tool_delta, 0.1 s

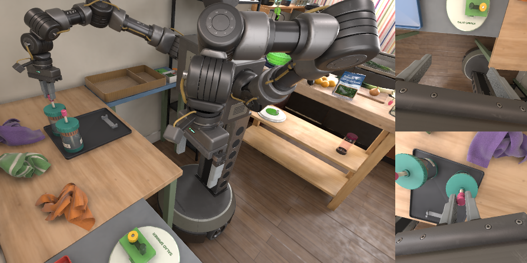R -557 499 798, -2 100 -10, -97 0 23, 17. L 41 357 345, 0 100 0, -61 0 79, 110. Base. Camera 698, 8 61 79, 99 -13 0

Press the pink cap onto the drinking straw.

R498500519500500500483 L500500500 B500500500
